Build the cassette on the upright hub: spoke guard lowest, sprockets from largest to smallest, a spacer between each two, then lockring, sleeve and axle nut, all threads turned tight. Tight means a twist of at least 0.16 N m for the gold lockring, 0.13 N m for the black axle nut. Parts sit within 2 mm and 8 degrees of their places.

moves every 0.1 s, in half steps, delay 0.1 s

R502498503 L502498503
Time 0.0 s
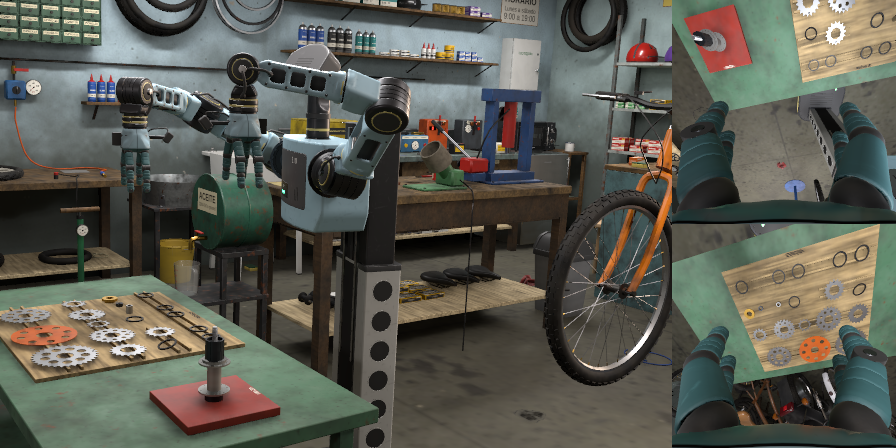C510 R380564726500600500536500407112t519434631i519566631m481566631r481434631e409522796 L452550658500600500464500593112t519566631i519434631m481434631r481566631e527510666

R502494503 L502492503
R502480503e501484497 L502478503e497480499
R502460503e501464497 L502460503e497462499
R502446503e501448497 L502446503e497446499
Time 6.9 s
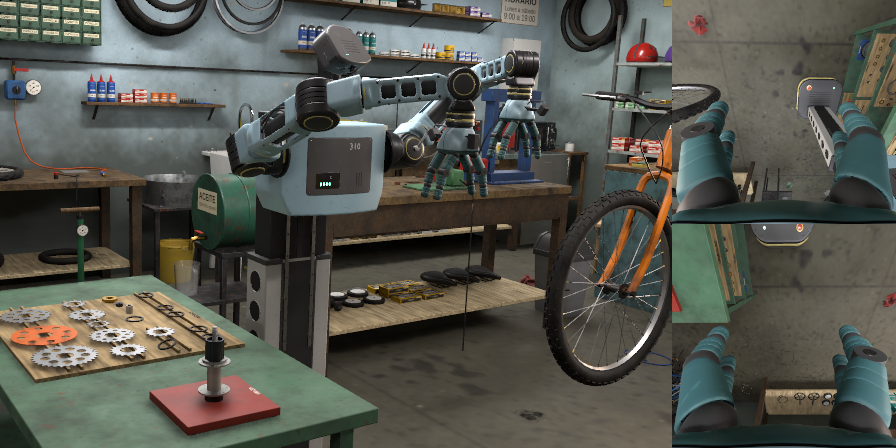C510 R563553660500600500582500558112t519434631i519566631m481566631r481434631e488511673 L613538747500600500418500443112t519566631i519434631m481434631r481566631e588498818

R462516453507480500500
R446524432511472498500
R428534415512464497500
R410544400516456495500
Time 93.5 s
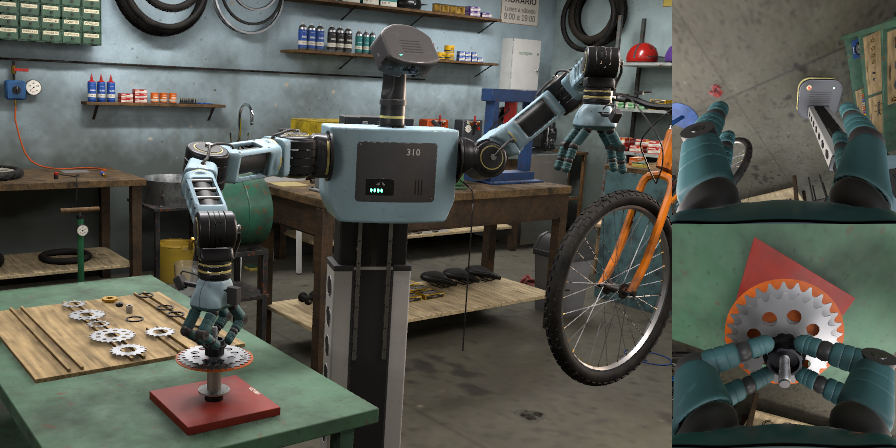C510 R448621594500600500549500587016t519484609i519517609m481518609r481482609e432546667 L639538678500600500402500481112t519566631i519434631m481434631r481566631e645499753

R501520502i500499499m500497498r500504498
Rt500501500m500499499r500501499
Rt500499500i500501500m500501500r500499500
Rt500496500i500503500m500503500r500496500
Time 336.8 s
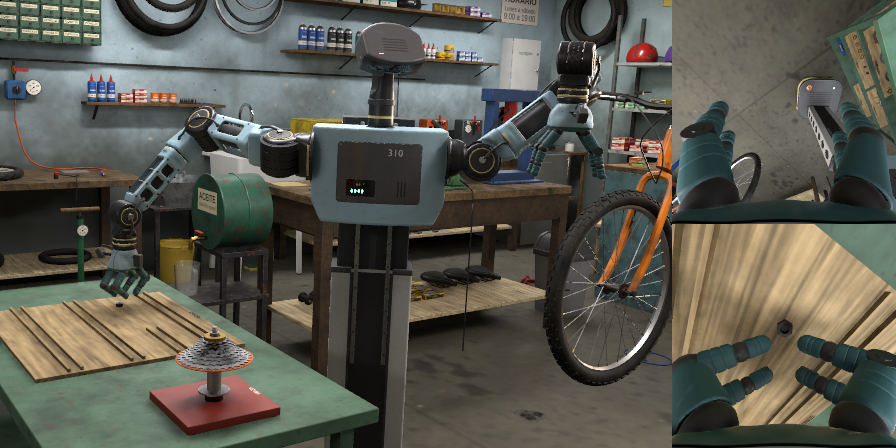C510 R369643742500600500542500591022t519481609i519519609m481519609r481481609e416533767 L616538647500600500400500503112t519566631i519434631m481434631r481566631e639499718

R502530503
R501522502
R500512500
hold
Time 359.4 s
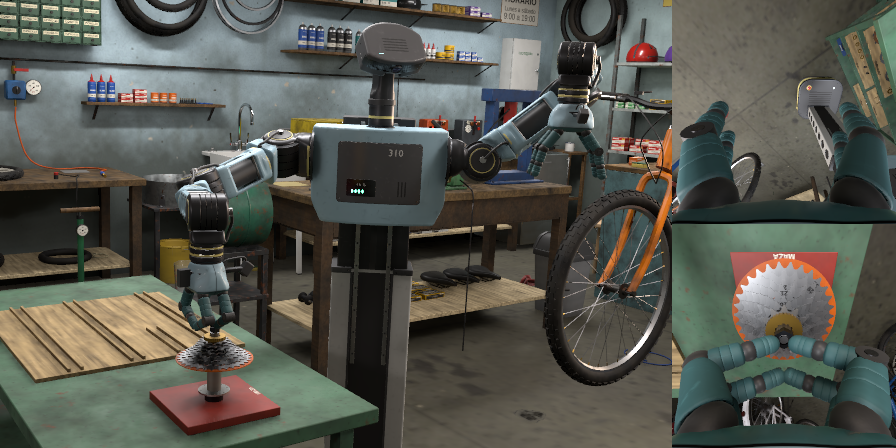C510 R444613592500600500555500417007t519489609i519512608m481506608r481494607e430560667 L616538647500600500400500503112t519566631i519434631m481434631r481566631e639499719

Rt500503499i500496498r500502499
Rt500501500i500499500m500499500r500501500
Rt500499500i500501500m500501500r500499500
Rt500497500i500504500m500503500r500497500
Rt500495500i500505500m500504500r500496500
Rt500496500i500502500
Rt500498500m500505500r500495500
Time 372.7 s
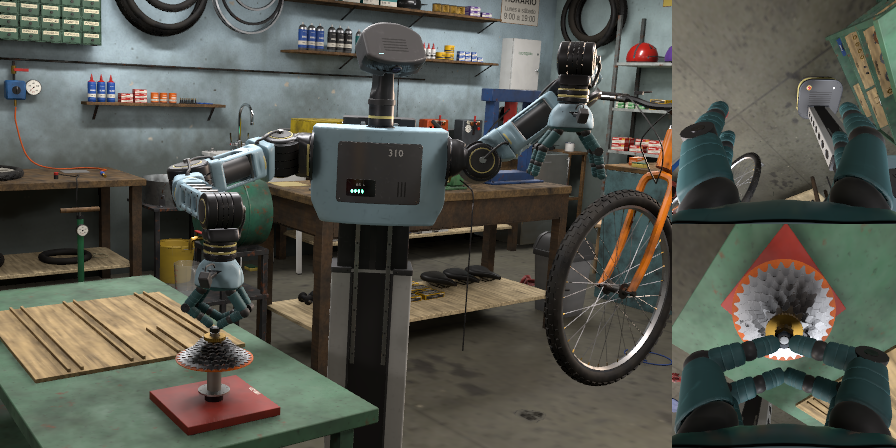C510 R450613599499600500407499536007t519489609i519512609m481506607r481494607e424556671 L616538647500600500400500503112t519566631i519434631m481434631r481566631e639499719

R518500487500638500500
R516500484500640500500
R512502481500640500500
R507500480499640498500
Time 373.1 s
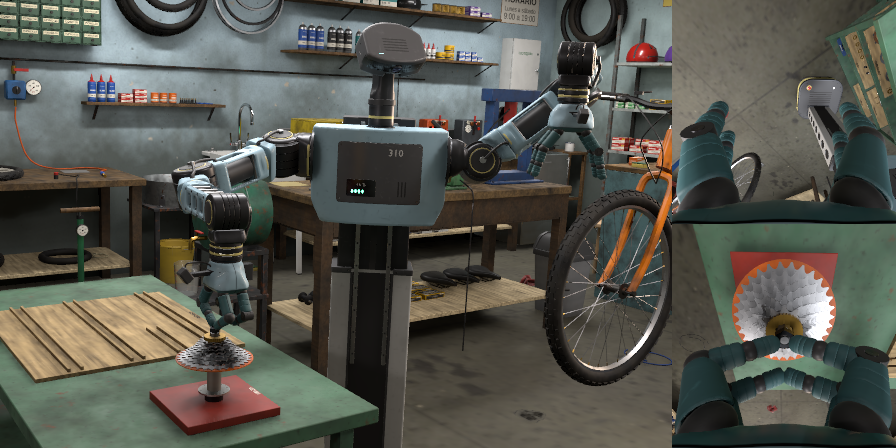C510 R453613596499600501461499592007t519489609i519512609m481506607r481494607e428557668 L616538647500600500400500503112t519566631i519434631m481434631r481566631e639499719

R503502477498638501500
R498500478498638501500
R492500479498638501500
R489500481500640500500
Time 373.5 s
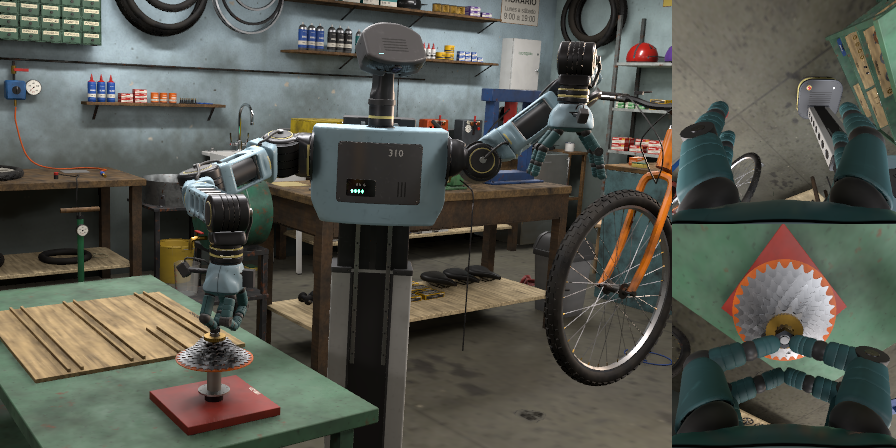C510 R452613592500600500539500592007t519489609i519512609m481506607r481494607e431557666 L616538647500600500400500503112t519566631i519434631m481434631r481566631e639499719

R485502483500640500500
R483500487498640501500
R480500491498638501500
R479500496498638501500
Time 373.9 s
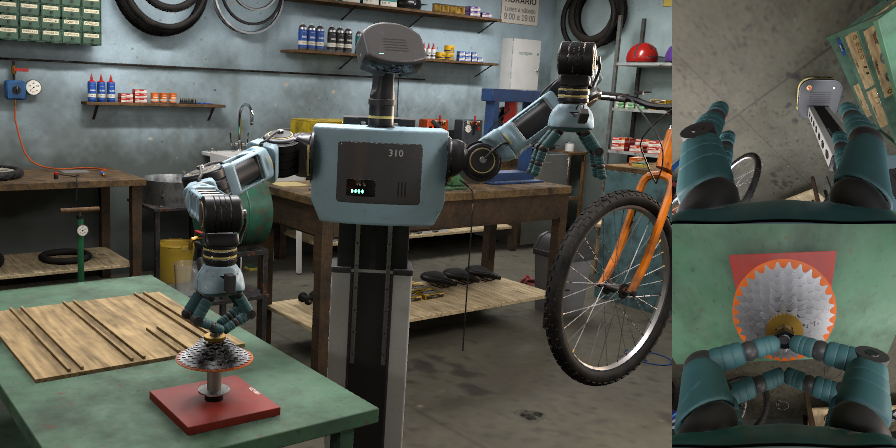C510 R450613590500600500594500535007t519489609i519512609m481506607r481494607e434558665 L616538647500600500400500503112t519566631i519434631m481434631r481566631e639499719

R478500499500638500500
R477502504500640500500
R479502508500640500500
R480500514498640501500
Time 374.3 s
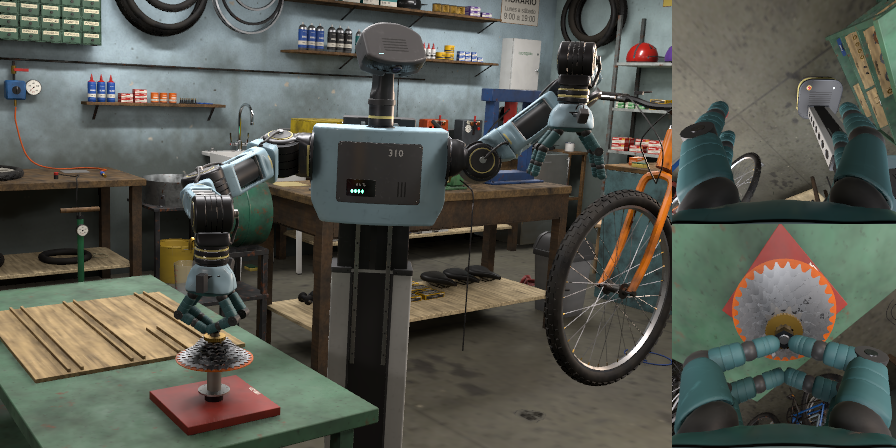C510 R446613590500600500590500457007t519489609i519512609m481506607r481494607e433558665 L617538647500600500400500503112t519566631i519434631m481434631r481566631e639499719

R485500514498616501500
R492500510500572500500
R496500505500532500500
hold
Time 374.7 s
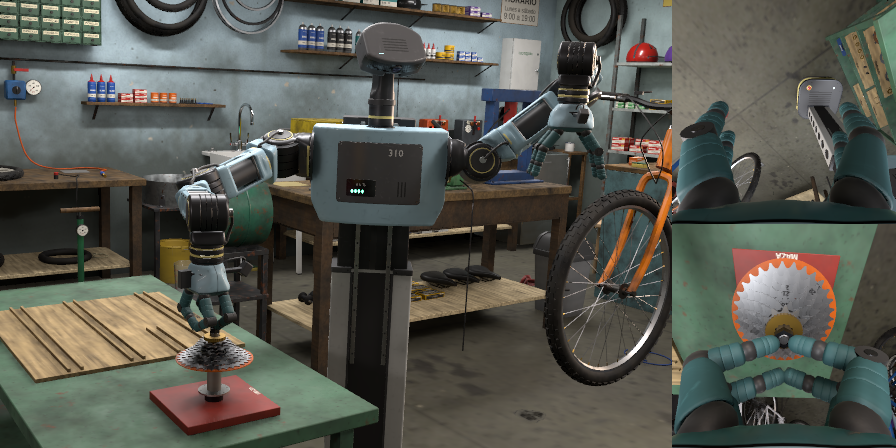C510 R444613592500600500558500418007t519489609i519512609m481506607r481494607e431560667 L617538647500600500400500503112t519566631i519434631m481434631r481566631e639499719

hold
R498500501500500500500
Rt500503499i500496498m500498499r500502499
Rt500501500i500499500m500499500r500501500
Rt500499500i500501500m500501500r500499500
Rt500496500i500504500m500503500r500497500
Rt500495500i500505500m500504500r500496500
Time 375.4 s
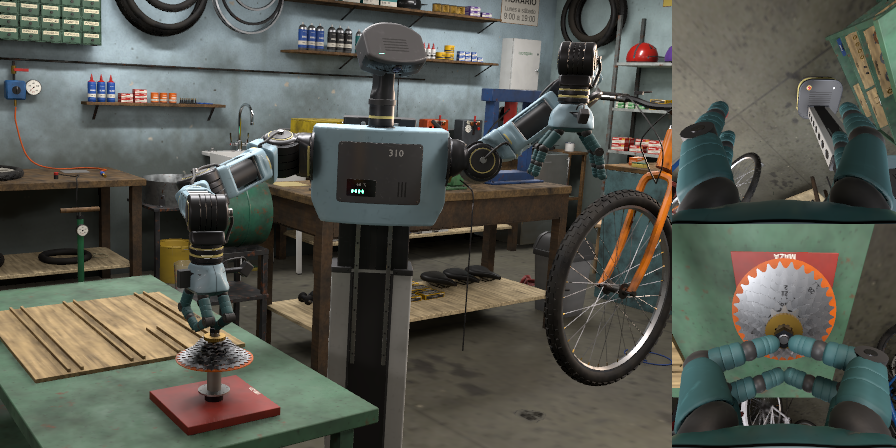C510 R444613592500600500557500418007t519488609i519512609m481507608r481493608e431560667 L617538647500600500400500503112t519566631i519434631m481434631r481566631e639499719

R501500502
Rt500499500i500501500m500506500r500494500
Rm500505501r500495501
R501498502500492500500m500504501
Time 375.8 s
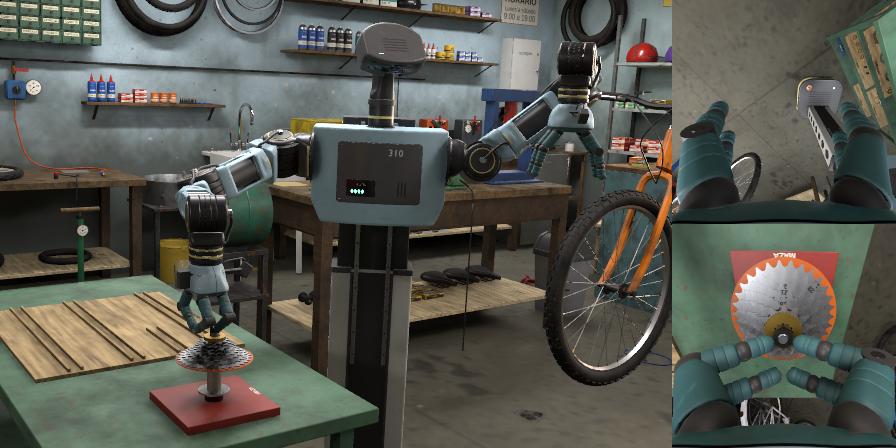C510 R444613591500600500557500418016t519484609i519516609m481512608r481488608e431560667 L616538647500600500400500503112t519566631i519434631m481434631r481566631e639499719

R503500498500456500500
R509500492500412500500
R515500491500380500500m500501500
R518498491500366500500r500499500
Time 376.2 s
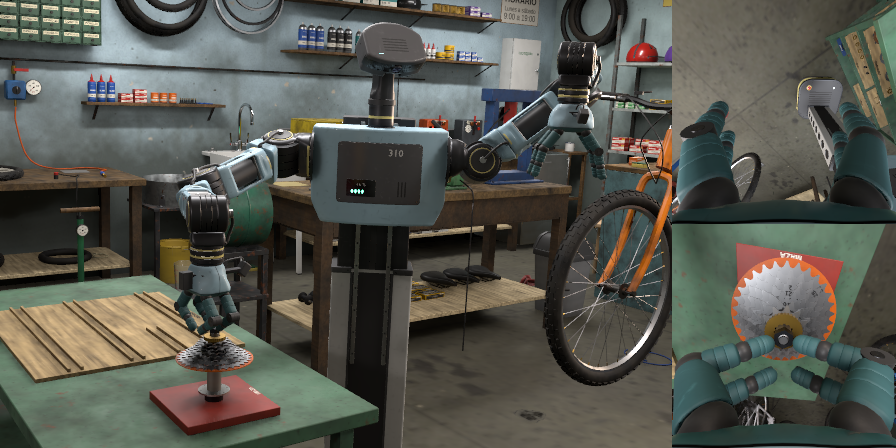C510 R445613590500600500579500438015t519484609i519516609m481515609r481485609e432559666 L616538647500600500400500503112t519566631i519434631m481434631r481566631e639499719

R520498495500362500500
R521498499500360500500
R522498506500360500500
R521498508500362500500
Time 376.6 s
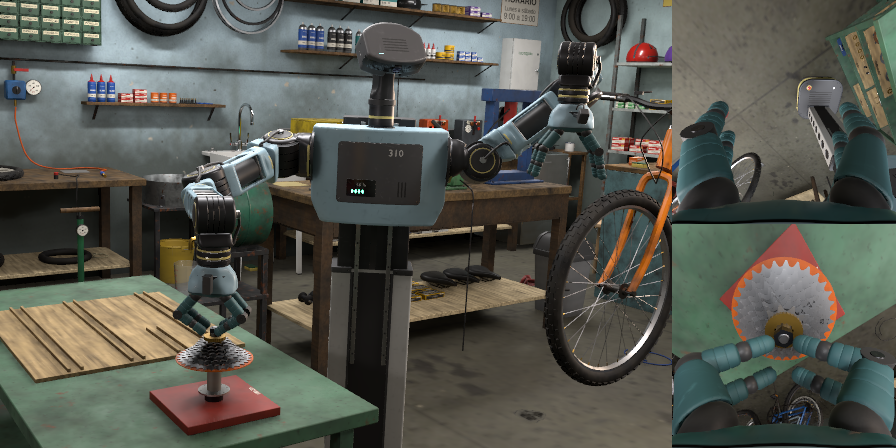C510 R449613589500600501599500513015t519484609i519516609m481515609r481484609e434558664 L617538647500600500400500503112t519566631i519434631m481434631r481566631e639499719

R519498512499362498500
R516498516499362498500
R512500521500360500500
R509500523500360500500
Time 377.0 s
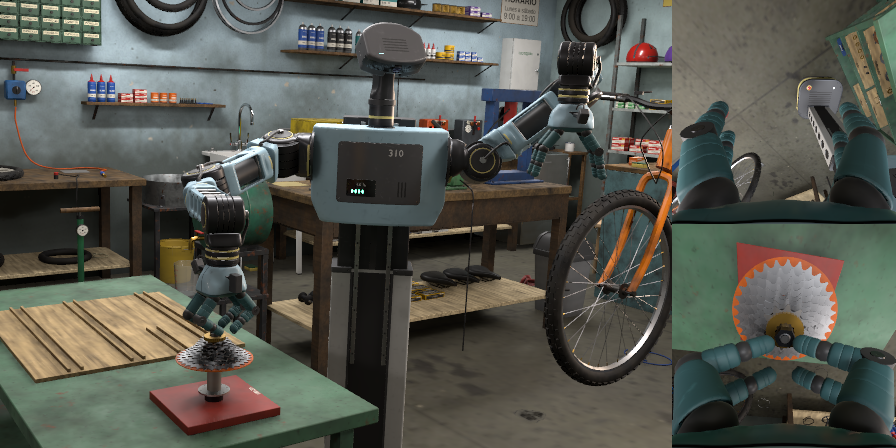C510 R452613591500600500560500580015t519484609i519516609m481515609r481484609e432557665 L617538647500600500400500503112t519566631i519434631m481434631r481566631e639499719

R505500525500362500500
R503498524502362499500
R496498525500362500500
R493498523502360499500
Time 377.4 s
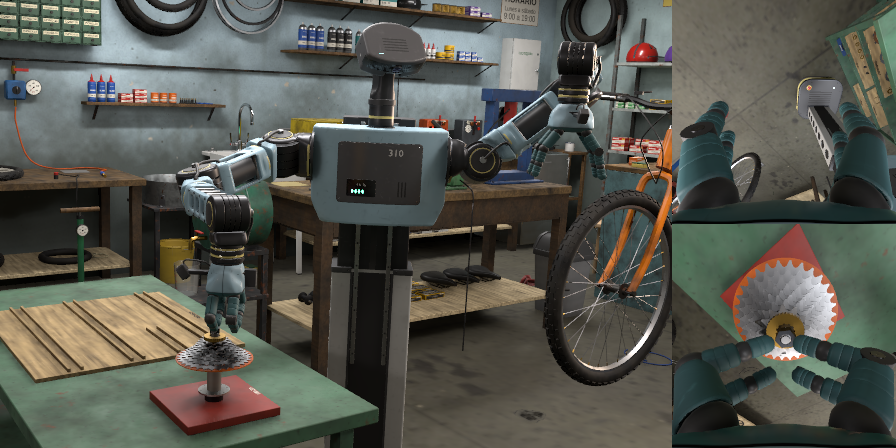C510 R453613595499600500483500599015t519484609i519516609m481515609r481484609e428557668 L617538647500600500400500503112t519566631i519434631m481434631r481566631e639499719

R487500522502360499500
R483500519502360499500
R480500517500362500500
R479498512499362498500
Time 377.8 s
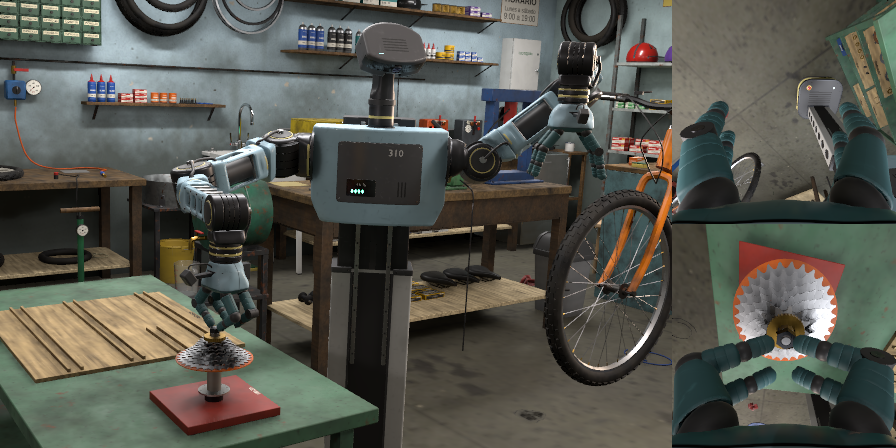C510 R451613598499600500417499556015t519484609i519516609m481515609r481484609e425556670 L617538647500600500400500503112t519566631i519434631m481434631r481566631e639499719

R479498508500362500500
R479498503502360499500
R478500499500360500500
R478500494500360500500
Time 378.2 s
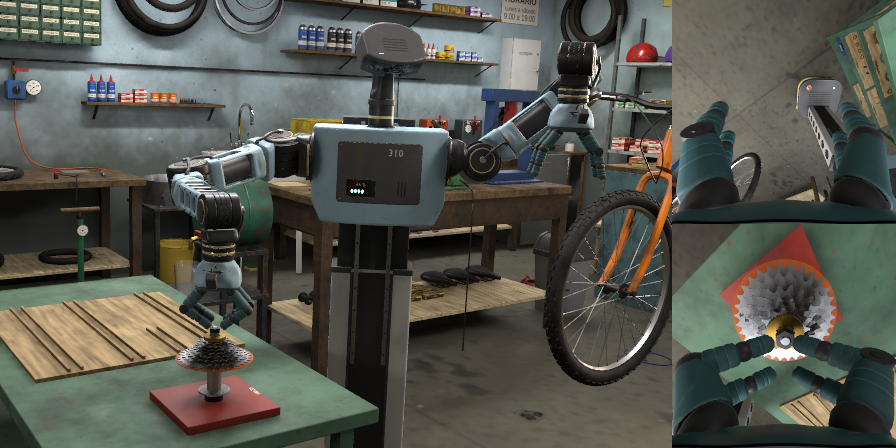C510 R448613599500600500402500479015t519484609i519516609m481515609r481484609e423555671 L616538647500600500400500503112t519566631i519434631m481434631r481566631e639499719

R479498489500362500500
R483498487500368500500t500505500m500495500r500505500
R489498490500406500500
R495500496500448500500t500505500m500495500r500505500
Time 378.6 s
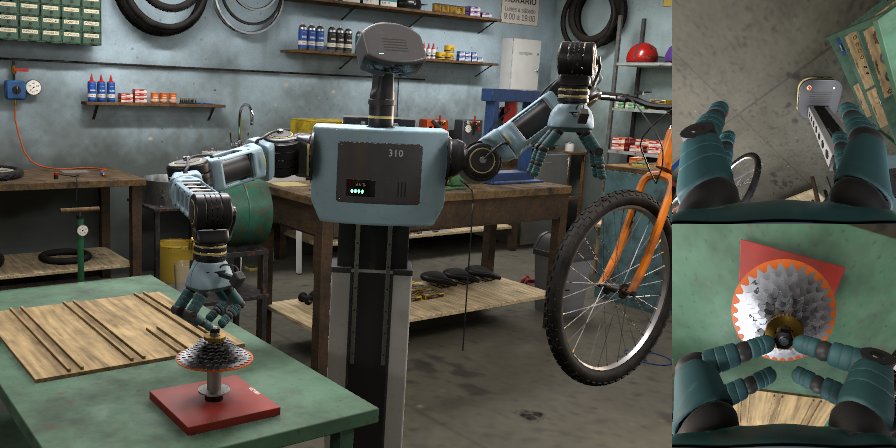C510 R444613597500600500445500416012t519487609i519516609m481513609r481486609e424554670 L616538647500600500400500503112t519566631i519434631m481434631r481566631e639499719

Rt500499500m500495500r500505500
Rm500495500r500505500
Rm500495500r500505500
Rt500501500m500499500r500501500
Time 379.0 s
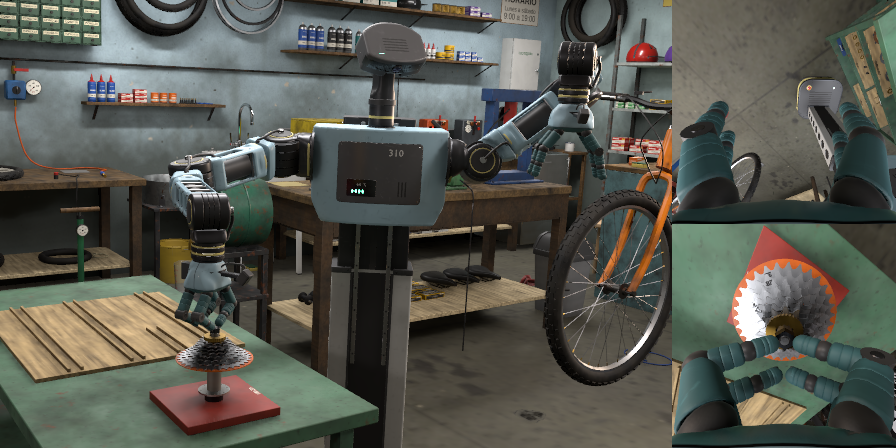C510 R444613596500600500458500409012t519487609i519516609m481507609r481493609e424554670 L616538647500600500400500503112t519566631i519434631m481434631r481566631e639499719

Rt500503498i500496497m500497497r500503497
hold
Rt500503499i500496498
Ri500497499m500497498r500503498
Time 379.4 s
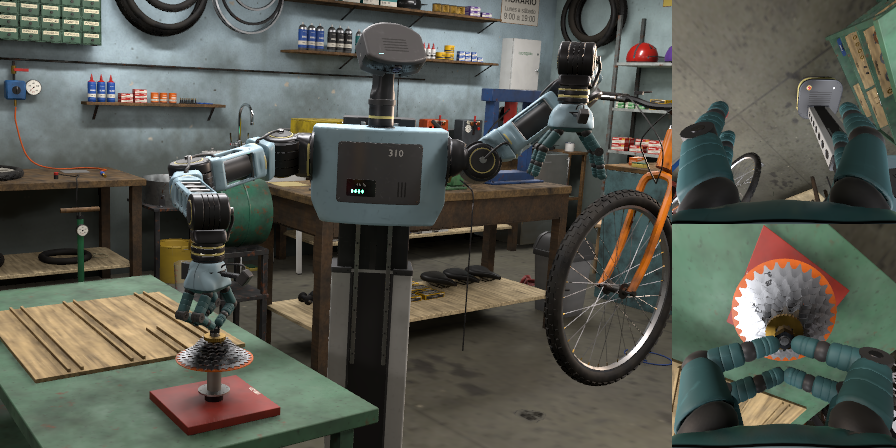C510 R444613596500600500458500409007t519489608i519513607m481506608r481494608e424554670 L617538647500600500400500503112t519566631i519434631m481434631r481566631e639499719

Rt500503499i500497499
R499500503500508500500i500496498m500496497r500504497
R502500508500544500500t500504498i500495498m500495497r500505497
R507500512500586500500i500495497m500494496
R514500515500616500500t500505497i500494496r500506496
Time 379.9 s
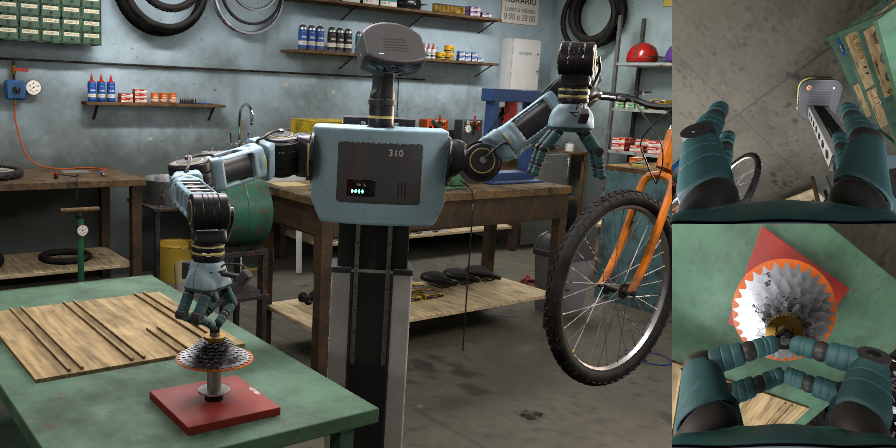C510 R445613597500600500447500415007t519489608i519512608m481506608r481494608e424554671 L617538647500600500400500503112t519566631i519434631m481434631r481566631e639499719

R517500513500630500500i500493496m500494496r500507496
R521500511500634500500t500506496i500492495m500493495r500507495
R520500507500636500500r500508495
R523500503500636500500i500491494m500492494r500508494
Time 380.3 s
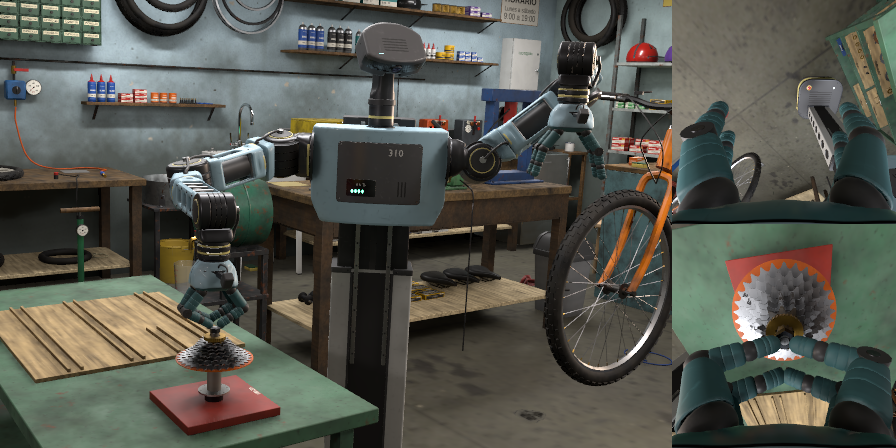C510 R448613599500600500401500483007t519489608i519512608m481505608r481495608e423555671 L616538647500600500400500503112t519566631i519434631m481434631r481566631e639499719

R521500499500634500500t500507495m500491493
R520500495500634500500i500490493r500509493
R518500491500634500500
R516500488500634500500t500508494i500489492m500490492r500510492
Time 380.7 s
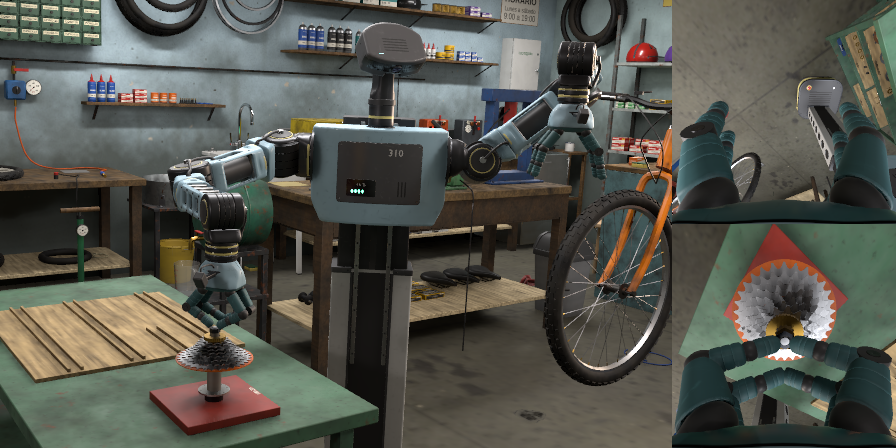C510 R451613598499600500413499549007t519490608i519513608m481505608r481495608e425556670 L617538647500600500400500503112t519566631i519434631m481434631r481566631e639499719

R514500485500634500500
R510500482498634501500t500509494i500488491m500489491r500511491
R507500480498636501500
R502500480498636501500t500509493i500486490m500488490r500512490
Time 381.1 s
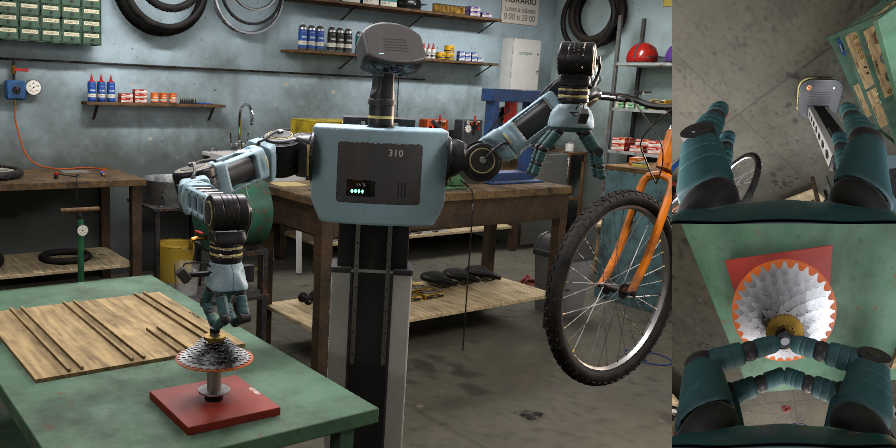C510 R453613595499600501472499596007t519490608i519513608m481505607r481495608e429557667 L616538647500600500400500503112t519566631i519434631m481434631r481566631e639499719

R498500480500634500500
R493500481497634499500t500510492i500485488m500487489r500513489
R490500483498634501500
R486500485498634501500t500511491i500484487m500486488r500513488
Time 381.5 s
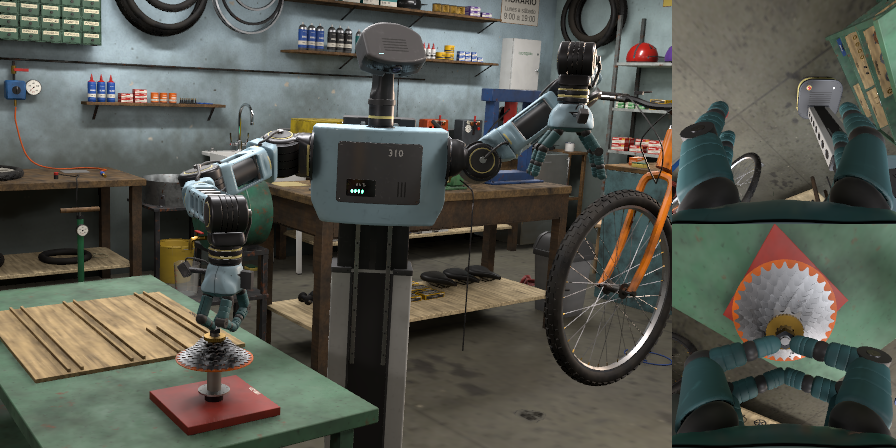C510 R452613592500600500548500588007t519490609i519513608m481505607r481495607e432557665 L616538647500600500400500503112t519566631i519434631m481434631r481566631e639499719

R484500489500634500500
R483500491498634501500i500483486m500486487r500514487
R481500495498634501500
R480500498498636501500t500512490i500483485m500485486r500515486
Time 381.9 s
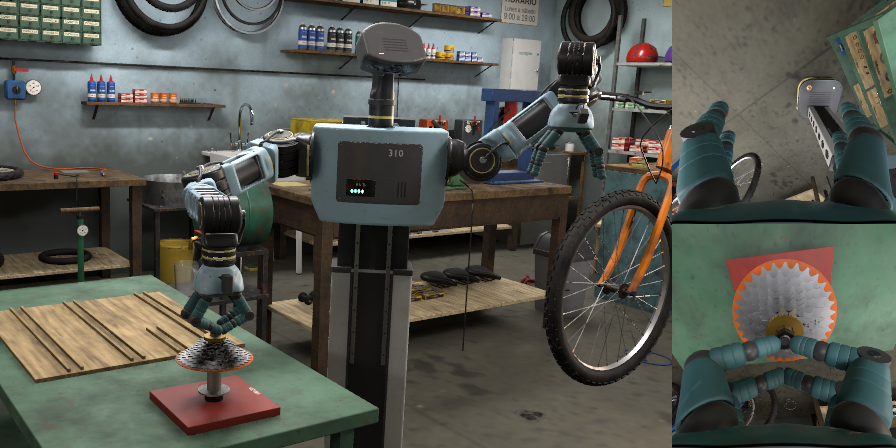C510 R449613590500600500596500529007t519490609i519512608m481505607r481495607e433558665 L616538647500600500400500503112t519566631i519434631m481434631r481566631e639499719

R479500503500636500500
R481500507500636500500t500513489i500482484m500484484r500516484
R483500510500628500500
R488500507498592501500t500513488i500481482m500483483r500517483
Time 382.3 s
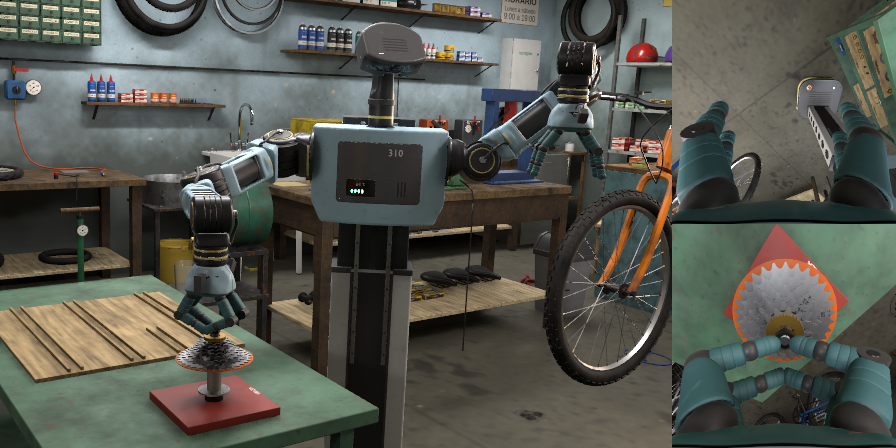C510 R446613590500600500588500453006t519490609i519512608m481505607r481495607e432559666 L616538647500600500400500503112t519566631i519434631m481434631r481566631e639499719

hold
hold
R500500500500506500500
hold
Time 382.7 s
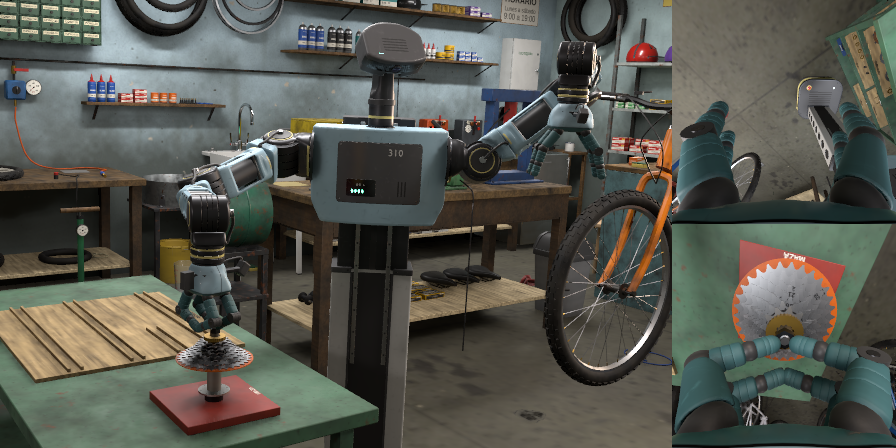C510 R445613591500600500571500429007t519489608i519512608m481505607r481495607e431559666 L616538647500600500400500503112t519566631i519434631m481434631r481566631e639499719

hold
hold
Rt500508494i500489492m500490492r500510492
Rt500499500i500499500m500499500r500500501
Rt500498500i500502500m500502500r500498500
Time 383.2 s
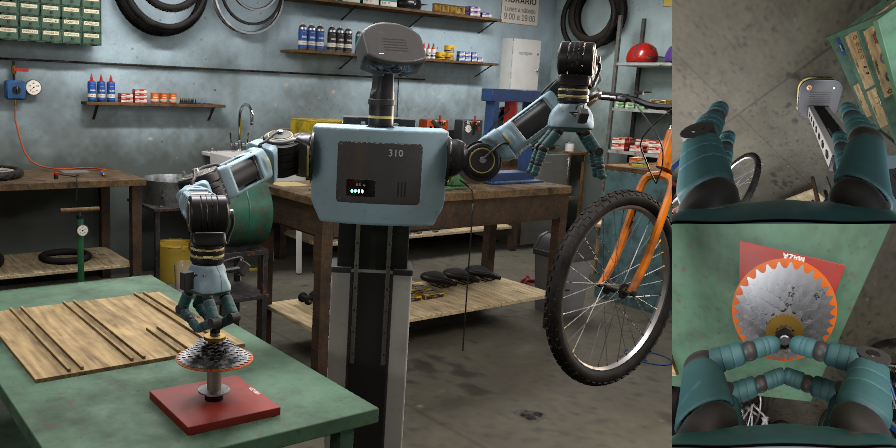C510 R445613591500600500570500429007t519489609i519512608m481505608r481495608e431559666 L616538647500600500400500503112t519566631i519434631m481434631r481566631e639499719

Rt500496500i500505500m500504499r500496499
Rt500494500i500506500m500509499r500491499
Rt500493500i500503500m500509500r500491500
Rt500497500i500501501m500507501r500493501
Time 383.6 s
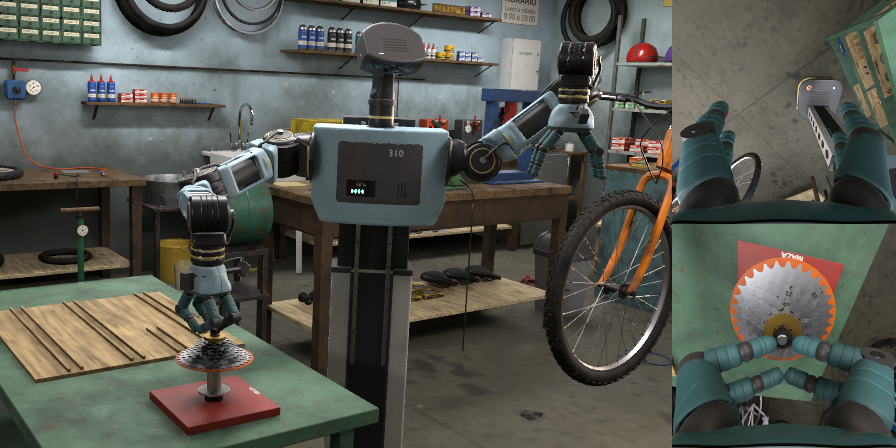C510 R445613591500600500570500429016t519484609i519517608m481511608r481488608e431559666 L617538647500600500400500503112t519566631i519434631m481434631r481566631e639499719

hold
R499490503t500501501m500502501
R499472503
R497452507500496500500t500501500
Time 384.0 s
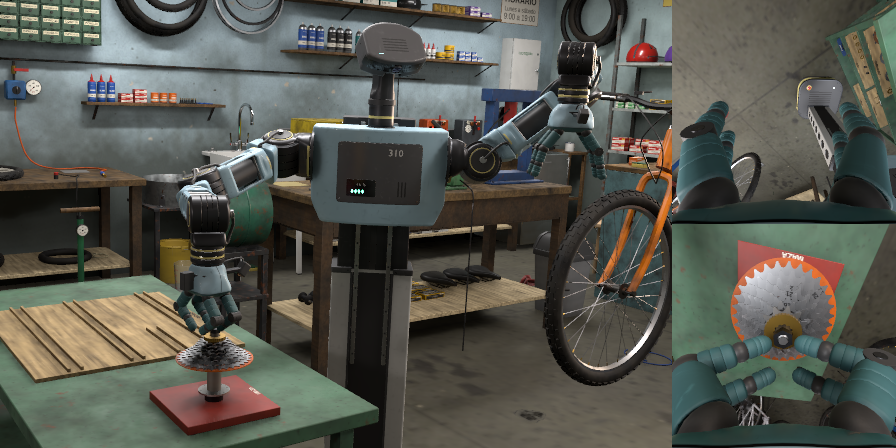C510 R445613591500600500570500428018t519482609i519517609m481516609r481484609e431559666 L617538647500600500400500503112t519566631i519434631m481434631r481566631e639499719

R492440514500492500500
R486442527500486500500
R478452541500482500500e456480528
R472468559500478500500
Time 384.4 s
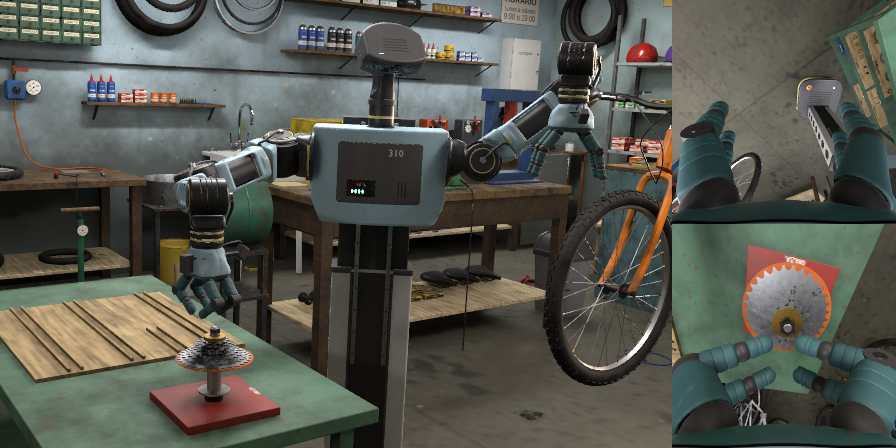C510 R444604593500600500573500432018t519483609i519517609m481517609r481484609e426556669 L617538647500600500400500503112t519566631i519434631m481434631r481566631e639499719

R462482574502474499500
R454492588502470499500
R449496598502466499500
R447498599502466499500
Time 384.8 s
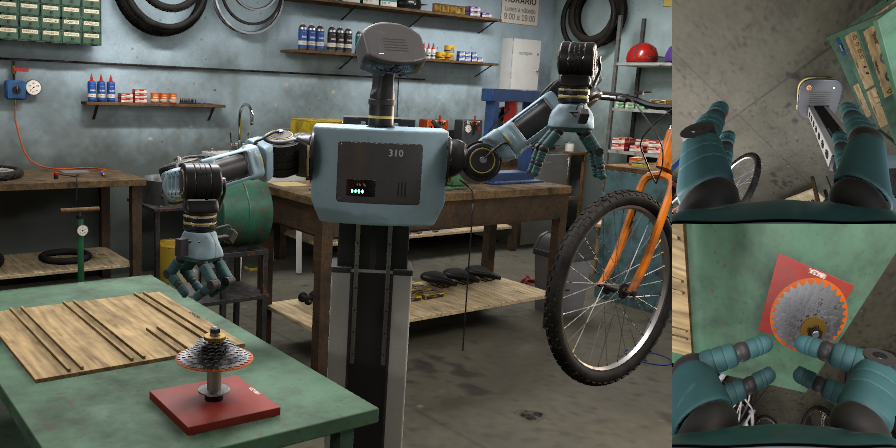C510 R437600605499600499583500444018t519483609i519517609m481517609r481484609e414555680 L616538647500600500400500503112t519566631i519434631m481434631r481566631e639499719

R451500594502468499500
R459500580504472500500
R467500566504478500500
R476500547502484499500
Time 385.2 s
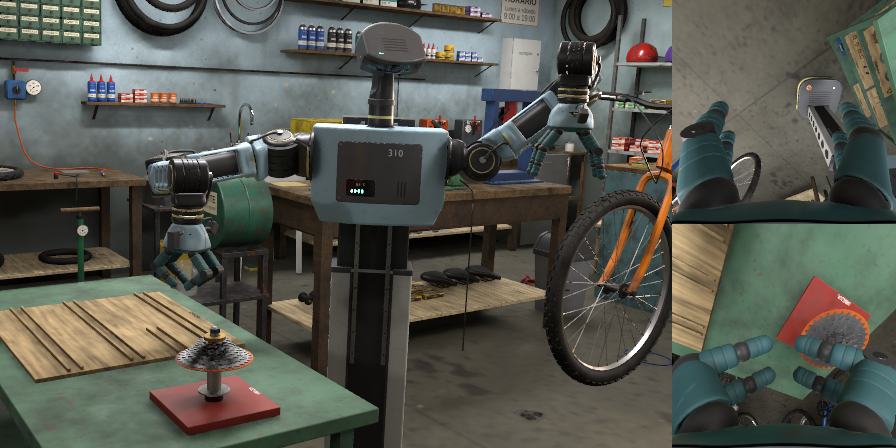C510 R430600620499600499592500460018t519483609i519517609m481517609r481484609e406553694 L616538647500600500400500503112t519566631i519434631m481434631r481566631e639499719

R487500529502490499500
hold
hold
hold
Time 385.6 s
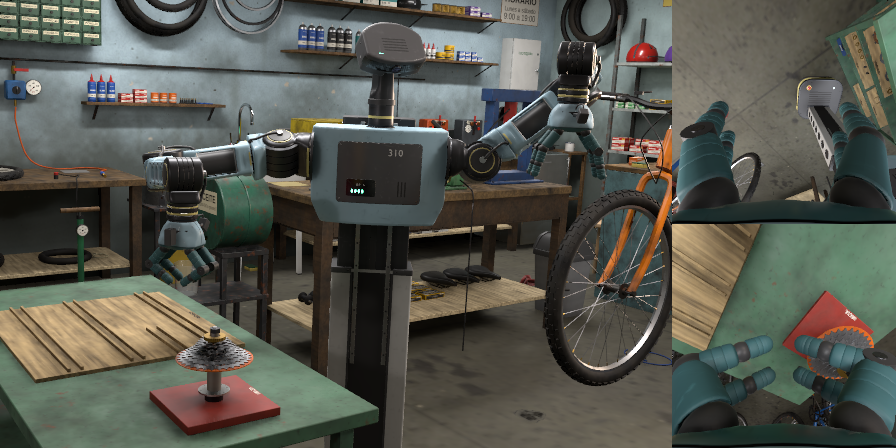C510 R427600624500600500594500465018t519483609i519517609m481517609r481484609e404552697 L616538647500600500400500503112t519566631i519434631m481434631r481566631e639499719

hold
hold
hold
hold
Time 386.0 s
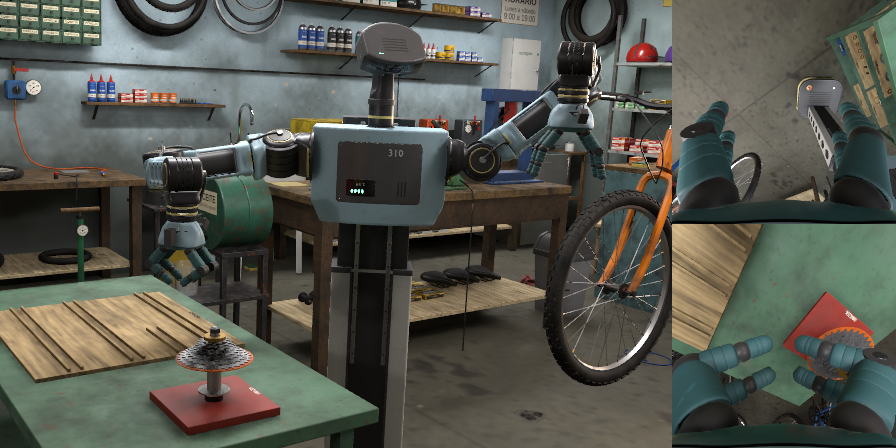C510 R427600624500600500594500465018t519483609i519517609m481517609r481484609e404552697 L616538647500600500400500503112t519566631i519434631m481434631r481566631e639499719

hold
hold
hold
hold
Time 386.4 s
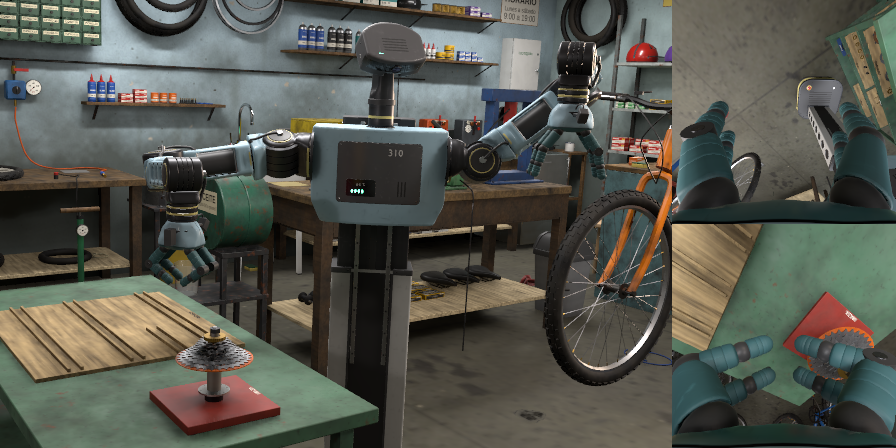C510 R427600624500600500594500465018t519483609i519517609m481517609r481484609e404552697 L616538647500600500400500503112t519566631i519434631m481434631r481566631e639499719

done
